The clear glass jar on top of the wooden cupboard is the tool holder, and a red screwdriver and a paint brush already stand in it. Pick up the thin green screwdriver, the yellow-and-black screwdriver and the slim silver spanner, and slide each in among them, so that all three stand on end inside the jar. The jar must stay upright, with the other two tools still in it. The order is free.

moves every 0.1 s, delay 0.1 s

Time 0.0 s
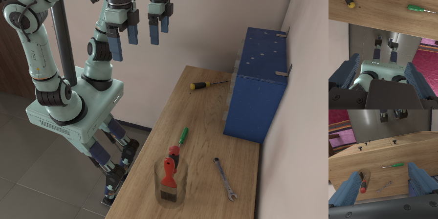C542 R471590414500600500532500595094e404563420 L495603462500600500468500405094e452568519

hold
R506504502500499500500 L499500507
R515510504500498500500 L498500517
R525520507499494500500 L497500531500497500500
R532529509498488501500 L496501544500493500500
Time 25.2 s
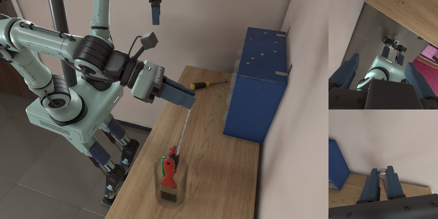C542 R515588355591539486492483402018e397570397 L490604507500600500499500400094e432570547

R462495483518505485500
R460505482515504487500
R462514484512503491500
R469519488
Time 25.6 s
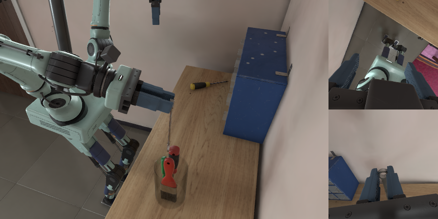C542 R503587349595527487485504401018e382574391 L490604507500600500499500400094e432570547

R479518492504501498500
R489511496
hold
hold
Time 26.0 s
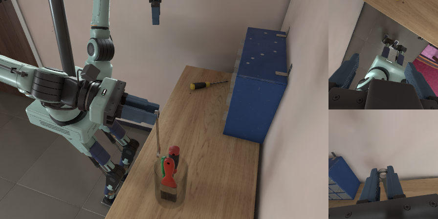C542 R496592346596525487484510402018e373579387 L490604507500600500499500400094e432570547

R499501500
hold
R500501500
R500507500500500499500
R500515501
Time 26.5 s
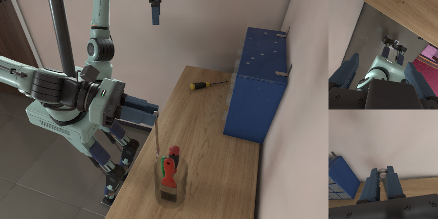C542 R496592346596525487484509402018e373579387 L490604507500600500499500400094e432570547

R499527502
R499536504
R500542504
R500543505
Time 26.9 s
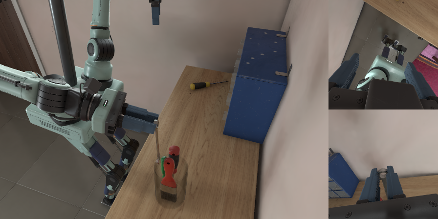C542 R496601347596524487484510402018e371582384 L490604507500600500499500400094e432570547

R500542504
R500540504
R500538504
R500536504
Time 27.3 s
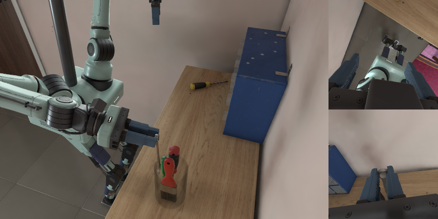C542 R496615348596524487484510402018e368589377 L490604507500600500499500400094e432570547

R500534504
R500533504
R500532503
R501531504501499500500
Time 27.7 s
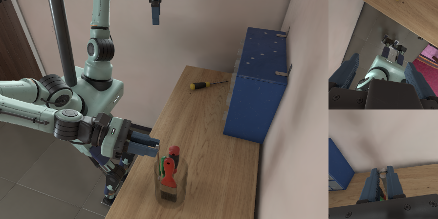C542 R496626349596524487484510402018e367596371 L490604507500600500499500400094e432570547

R501530503
R500529503
R500528502500500500500e500518489
R500526503e501516491
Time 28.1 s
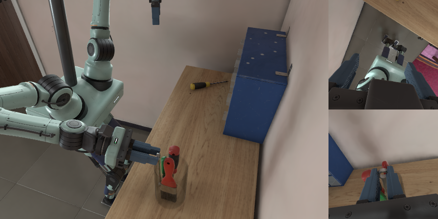C542 R496636350596524488485510402018e367604366 L490604507500600500499500400094e432570547

R500522503e501514492
R500519502e500514493
R500515502e500512494
R500511501
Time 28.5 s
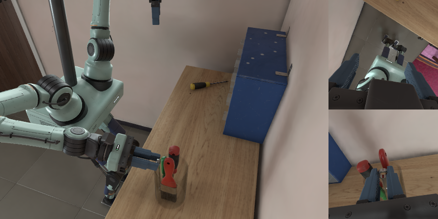C542 R496643351596524488485510402018e367609363 L490604507500600500499500400094e432570547

R500507501
R500503500
hold
hold
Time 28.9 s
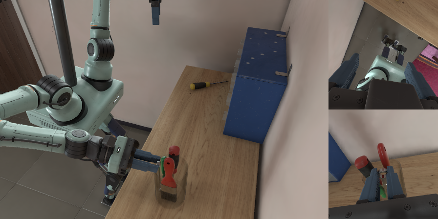C542 R496645351596524488485510402018e367612362 L490604507500600500499500400094e432570547

R500500500500500500510
R500500500500500500508
hold
hold
R500499500
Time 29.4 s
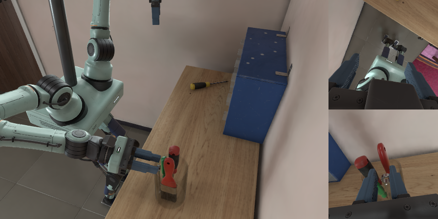C542 R496645351596524488485510402026e367612362 L490604507500600500499500400094e432570547

R499492500
R498483499
R492470498
R486460498
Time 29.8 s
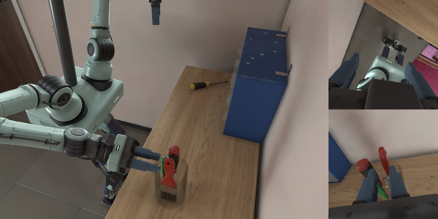C542 R496641351596524487485510402026e367608364 L490604507500600500499500400094e432570547

R481459499
R480466500
R485478501
hold
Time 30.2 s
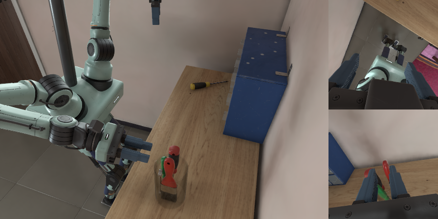C542 R490630350596524487485510402026e362601370 L490604507500600500499500400094e432570547

hold
hold
hold
R489498495 L509509498
R477495491 L518519496500499500500
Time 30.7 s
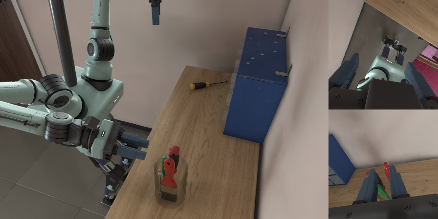C542 R489628351596524488485510402026e360600373 L490604507500600500499500400094e432570547

R461491484500501500500 L530535493500498499500
R451489480500502500500 L537546491501496497492
R444487477 L541555490501493495500
R441487476500502500500 L542558490501491494488
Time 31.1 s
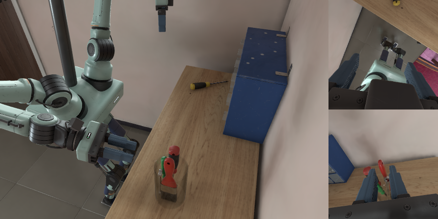C542 R479626347596524487484510402026e352600378 L498613505501600500501500400089e435569544

R439486475500502500500 L542560491501490493500
R440487476500503500500 L542561491501490492492
R444488478e473510525 L541562491501490492500
R450490480 L540562491501490492492
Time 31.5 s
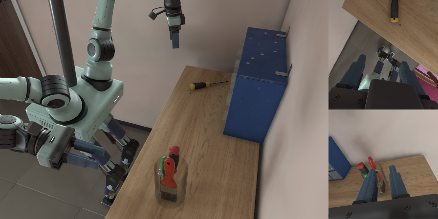C542 R457621337596524484481510402026e338603390 L514635502509600503513502401069e445569536

R459492483 L539563491501490492500
R469495487 L537563492500490492500
R481497492 L534559493500491492500
R490498496 L530553494500493493500
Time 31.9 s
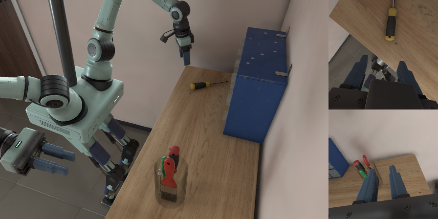C542 R445619332596524483480510403026e334605393 L525652499515599505523502403061e453570530

L524543495500495495500
L518534496
L510521498
L505511499
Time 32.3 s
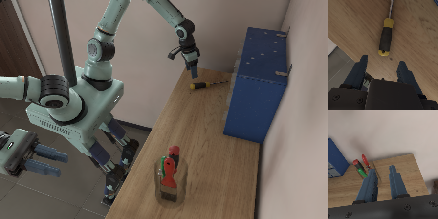C542 R442618331596524483480510403026e333606394 L533668498521598507529500404061e463573523

hold
hold
hold
L501510500
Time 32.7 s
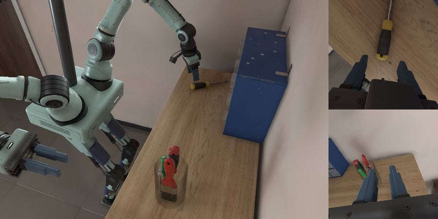C542 R442618331596524483480510403026e333606394 L534671498521598507530500404061e464574522

L501522500
L502534501500499500500
L502540501
L502537501
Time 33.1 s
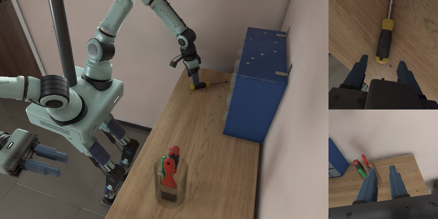C542 R442618331596524483480510403026e333606394 L535679498521598507530500405061e469577519

L501531501
L501522500
L501516500
hold
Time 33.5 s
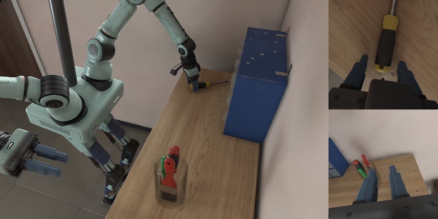C542 R442618331596524483480510403026e333606394 L535688498521598507530500405061e473580516

hold
hold
hold
L499500500500500500460
L500500500500500500460
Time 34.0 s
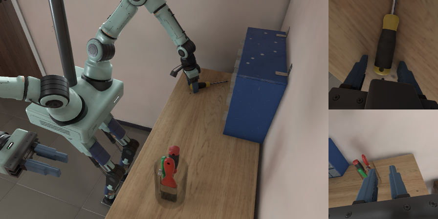C542 R442618331596524483480510403026e333606394 L536689498521597507530500405061e473580516

L500500500500500500460
L500500500500500500467
L500499500
L500492499
L499483498
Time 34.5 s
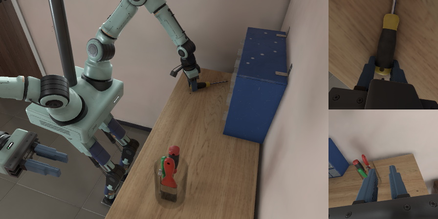C542 R442618331596524483480510403026e333606394 L535689498521598507530500405032e473580516

L498470493
L496458488500500499500
L493449479499499499500
L490444471498498499500
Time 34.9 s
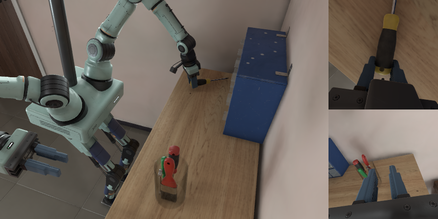C542 R442618331596524483480510403026e333606394 L535681496521598507530500405032e470577518

L486444462495497500500
L484446457492495500500
L484450454488492499500
L484455453484489499500
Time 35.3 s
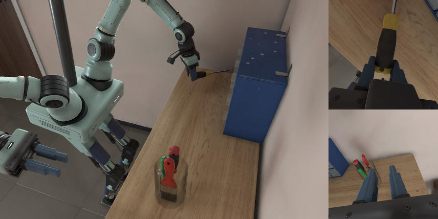C542 R442618331596524483480510403026e333606394 L531663485522598503533495406032e462573520

L484459453482488500500
L484462453480488501500
L484463452480488501500
L484464452480487501500
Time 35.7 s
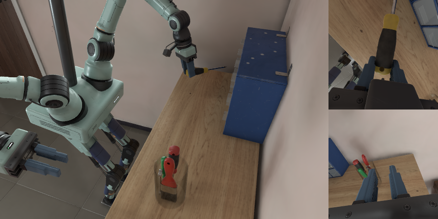C542 R442618331596524483480510403026e333606394 L525648468523596485546476415032e456570523

L484466451480487502500
L484467450480488503500
L483467450480488504500
L483467450480488504500
